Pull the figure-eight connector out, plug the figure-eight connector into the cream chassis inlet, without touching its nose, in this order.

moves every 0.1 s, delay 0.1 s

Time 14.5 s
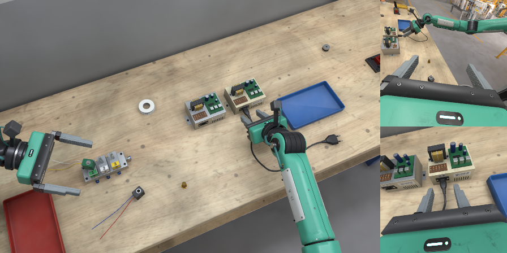C562 R549731384468559574591498541045e579699251 L442681320595530492494492400110e349710255

R511461472
R508466479
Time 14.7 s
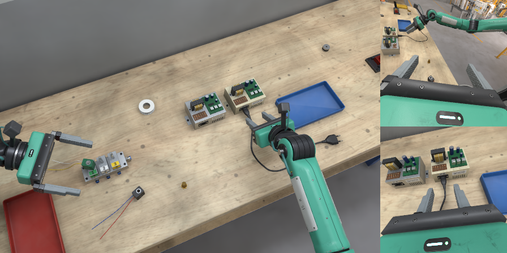C562 R551724377469559574591498540045e587699246 L443681320595530492494492400110e349710255

R505476486
R502487493
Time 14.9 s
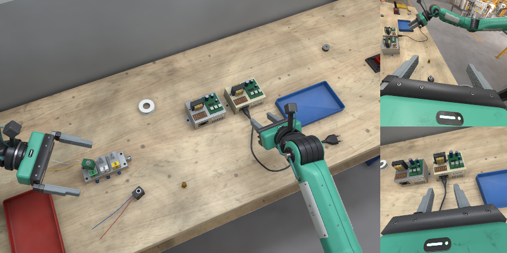C562 R553717373469559574591498541045e593698243 L442681319595530492494492400110e349710255

L500499499
hold
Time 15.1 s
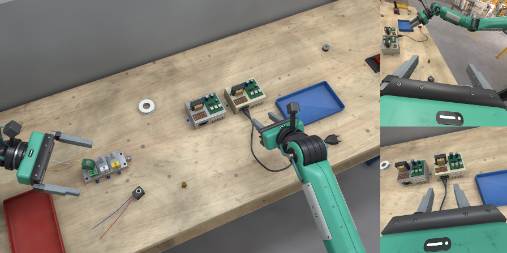C562 R553716373468559574591498541045e594697242 L442681320595530492494492400110e349710255

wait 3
R501499499
hold
